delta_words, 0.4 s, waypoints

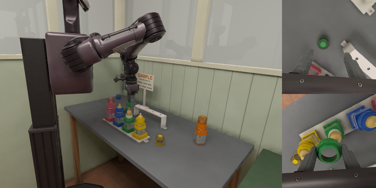R -49 325 939, 0 100 -1, -36 1 93, 49. L -91 323 1278, 0 100 -1, 98 0 -19, 63. Base. Camera 518, 1 27 96, 100 -4 0

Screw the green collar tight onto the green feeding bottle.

R left 10 down 13 away 17 ccw 5 close 10 L left 4 down 13 away 18 tipaway 1 ccw 2 B500500500
